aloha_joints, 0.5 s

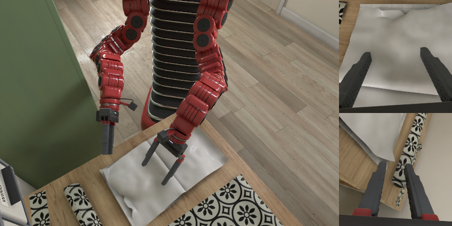R joints -13 7 29 29 40 -22 126, 731 -118 866, 88 15 -45, 46 -5 89, 30. L joints -19 16 20 20 50 -30 165, 767 51 853, 57 -38 -73, -54 -84 1, 80. Torso joints 543. Camera 1039 149 1595, -56 -11 -82, -19 98 0
[-0.338, 0.285, 0.355, 0.357, 0.869, -0.528, 2.885, 1.00, -0.234, 0.123, 0.506, 0.513, 0.706, -0.390, 2.192, 0.37, 0.543]

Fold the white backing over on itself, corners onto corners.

[-0.380, 0.271, 0.344, 0.330, 0.822, -0.486, 2.836, 1.00, -0.265, 0.075, 0.517, 0.497, 0.570, -0.306, 1.976, 0.37, 0.543]
